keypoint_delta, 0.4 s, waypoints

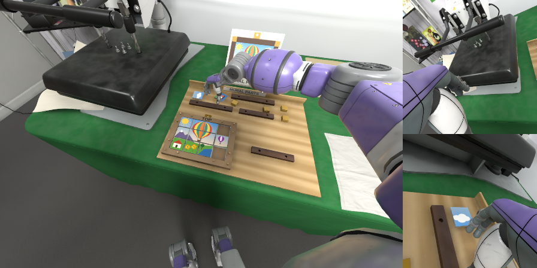R 54 467 517, 1 100 -1, -56 2 83, 63, tips 15 8 124, 24 86 126, 6 85 125, -10 40 66. L -303 112 120, 0 100 0, 28 0 -96, 96, tips 15 12 123, 21 -106 124, 4 -106 125, -13 -107 122. Base. Head -16 57. Camera 519, 0 84 55, 100 0 0

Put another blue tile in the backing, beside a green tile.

R547509548519501519482500484t500500500i500500500m500500500r500501500 L500500500 B500500500
